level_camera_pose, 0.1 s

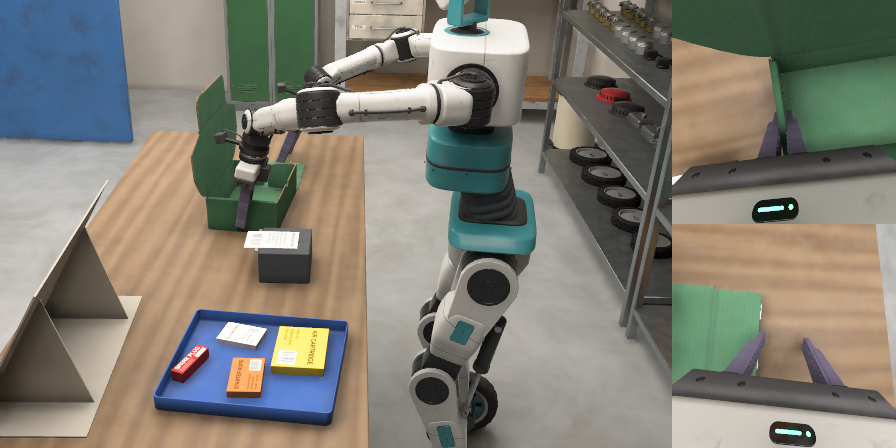R -136 848 2134, -37 92 13, 22 -5 97, 70. L -213 840 1675, -18 98 2, 14 1 99, 9. Base. Camera 868, 1 45 89, 100 -2 0
R466712784463592513522495597070 L447710669482598502514501599009 B500500500

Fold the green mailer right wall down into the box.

R467712783462592511529500596070 L447711669483598502514500599000
